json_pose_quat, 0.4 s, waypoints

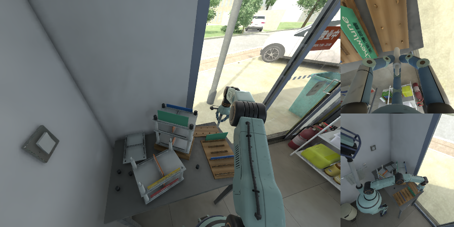R 546 -394 121, 0 0 -100, 58 -82 0, 13, tips 0 -15 145, 12 6 146, -13 7 146. Base. Camera 53 183 747, 72 -24 -65, -31 -95 0
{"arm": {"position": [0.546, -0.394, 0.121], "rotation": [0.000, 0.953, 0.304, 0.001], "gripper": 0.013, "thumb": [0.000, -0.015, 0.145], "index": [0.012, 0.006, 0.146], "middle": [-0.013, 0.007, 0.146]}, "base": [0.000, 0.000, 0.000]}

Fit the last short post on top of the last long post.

{"arm": {"position": [0.451, -0.283, 0.191], "rotation": [0.000, 0.953, 0.304, 0.000], "gripper": 0.000, "thumb": [0.000, -0.006, 0.141], "index": [0.001, 0.000, 0.139], "middle": [-0.001, 0.000, 0.139]}}
